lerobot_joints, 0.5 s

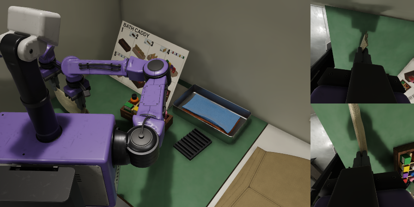R joints 97 13 82 95 -52 -100 61, 439 41 143, 0 0 -100, 77 -64 0, 5. L joints 128 23 35 89 112 70 -112, 556 183 143, 0 0 -100, 77 -64 0, 5. Torso joints 717. Base. Camera -470 -300 1062, 71 2 -70, 3 -100 0
{"right_j1.pos": 97.5, "right_j2.pos": 13.1, "right_j3.pos": 82.3, "right_j4.pos": 94.8, "right_j5.pos": -52.3, "right_j6.pos": -100.2, "right_j7.pos": 61.5, "right_grip.pos": 5, "left_j1.pos": 128.0, "left_j2.pos": 22.6, "left_j3.pos": 34.6, "left_j4.pos": 88.5, "left_j5.pos": 112.4, "left_j6.pos": 70.4, "left_j7.pos": -112.5, "left_grip.pos": 5, "t1.pos": 717.3, "forward.pos": 0.0, "left.pos": 0.0, "turn_left.pos": 0.0}

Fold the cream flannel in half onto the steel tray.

{"right_j1.pos": 104.1, "right_j2.pos": 13.0, "right_j3.pos": 85.2, "right_j4.pos": 93.4, "right_j5.pos": -42.6, "right_j6.pos": -106.1, "right_j7.pos": 62.9, "right_grip.pos": 5, "left_j1.pos": 134.2, "left_j2.pos": 22.8, "left_j3.pos": 35.5, "left_j4.pos": 87.3, "left_j5.pos": 113.5, "left_j6.pos": 78.9, "left_j7.pos": -117.6, "left_grip.pos": 5, "t1.pos": 718.1, "forward.pos": 0.0, "left.pos": 0.0, "turn_left.pos": 0.0}
